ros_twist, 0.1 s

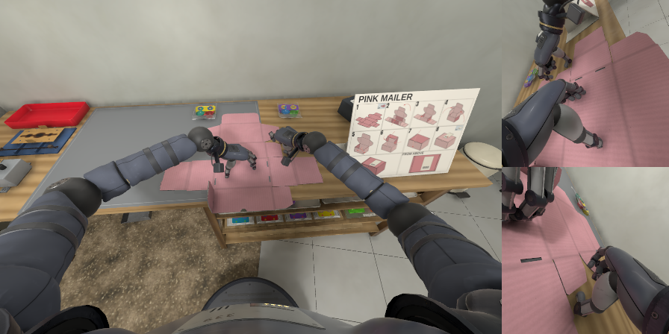R 675 -139 12, 37 -2 -93, 72 64 28, 34, tips 15 13 110, 15 80 111, 6 44 74, -10 40 66, -21 39 59. L 547 25 16, 2 -2 -100, -36 93 -2, 92, tips 15 8 124, 21 -100 125, 4 -98 125, -12 -101 121, -28 -99 105. Base. Head -2 52. Camera 121 -1 581, 62 -2 -79, -3 -100 0

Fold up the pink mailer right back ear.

right_twist: {linear: {x: 0.000, y: 0.030, z: -0.009}, angular: {x: -0.01, y: -0.03, z: -0.09}}
right_gripper: {position: 0.034}
right_thumb: {thumb_x: 0.000, thumb_y: 0.000, thumb_z: 0.000}
right_index: {index_x: 0.000, index_y: 0.000, index_z: 0.000}
right_middle: {middle_x: 0.000, middle_y: 0.000, middle_z: 0.000}
right_ring: {ring_x: 0.000, ring_y: 0.000, ring_z: 0.000}
right_little: {little_x: 0.000, little_y: 0.000, little_z: 0.000}
left_twist: {linear: {x: 0.006, y: -0.001, z: -0.007}, angular: {x: 0.00, y: 0.00, z: 0.00}}
left_gripper: {position: 0.096}
left_thumb: {thumb_x: 0.000, thumb_y: 0.000, thumb_z: 0.000}
left_index: {index_x: 0.000, index_y: 0.000, index_z: 0.000}
left_middle: {middle_x: 0.000, middle_y: 0.000, middle_z: 0.000}
left_ring: {ring_x: 0.000, ring_y: 0.000, ring_z: 0.000}
left_little: {little_x: 0.000, little_y: 0.000, little_z: 0.000}
cmd_vel: {linear: {x: 0.000, y: 0.000}, angular: {z: 0.00}}
head: {pan: 0.00, tilt: 0.00}
